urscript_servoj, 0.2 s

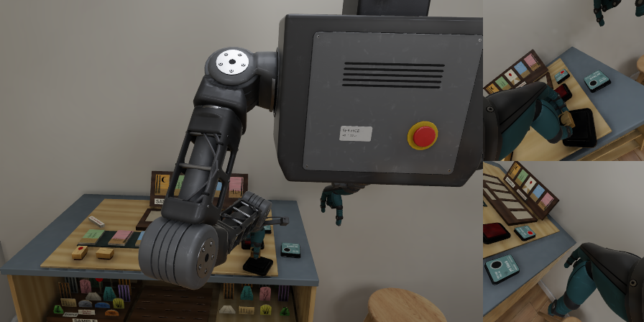R joints 49 42 -95 119 11 -64 75, 393 -61 123, -1 0 -100, 94 34 -1, 53, tips 15 0 124, 15 93 125, 6 44 74, -10 40 66. L joints -46 14 -15 129 -19 -47 30, 260 186 63, 0 0 -100, -100 -3 0, 24, tips 15 -27 124, 23 -66 125, 7 -66 125, -10 -43 56. Torso joints 591. Base. Camera -620 209 652, 95 3 -33, 4 -100 2
servoj([0.8615, 0.7374, -1.6579, 2.0714, 0.1996, -1.1178, 1.3124]) # right
rq_move(114) # right
set_thumb([0.015, 0.000, 0.124]) # right
set_index([0.015, 0.093, 0.125]) # right
set_middle([0.006, 0.044, 0.074]) # right
set_ring([-0.010, 0.040, 0.066]) # right
servoj([-0.8004, 0.2360, -0.2558, 2.2436, -0.3313, -0.8288, 0.5230]) # left
rq_move(192) # left
set_thumb([0.015, -0.027, 0.124]) # left
set_index([0.023, -0.066, 0.125]) # left
set_middle([0.007, -0.066, 0.125]) # left
set_ring([-0.010, -0.043, 0.056]) # left
set_torso([0.591])
set_base([0.000, 0.000, 0.0000])

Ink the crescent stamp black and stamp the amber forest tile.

servoj([0.8619, 0.7363, -1.6576, 2.0705, 0.1993, -1.1177, 1.3126]) # right
rq_move(113) # right
set_ring([-0.010, 0.041, 0.066]) # right
servoj([-0.7753, 0.3264, -0.1735, 2.2709, -0.1869, -0.8563, 0.4997]) # left
rq_move(231) # left
set_thumb([0.018, -0.061, 0.111]) # left
set_index([0.021, -0.048, 0.119]) # left
set_middle([0.005, -0.051, 0.118]) # left
set_base([0.000, 0.000, 0.0002])
